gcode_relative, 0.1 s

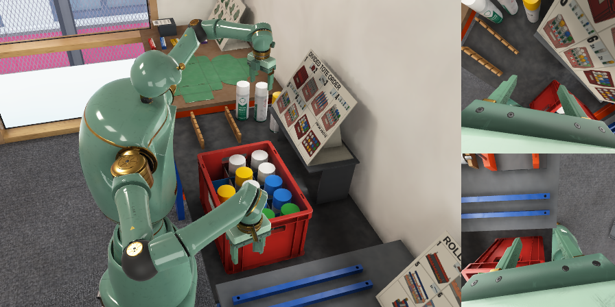R 418 -406 301, 1 -1 -100, -88 -48 0, 68. L 470 377 383, 4 3 -100, 73 -69 1, 82. Base. Camera 387 -1129 1264, -2 77 -64, 100 3 1

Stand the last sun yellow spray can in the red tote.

T2 G91 G1 X10.4 Y22.2 Z-0.6 A0.6 B-0.5 C-0.8 S82.3
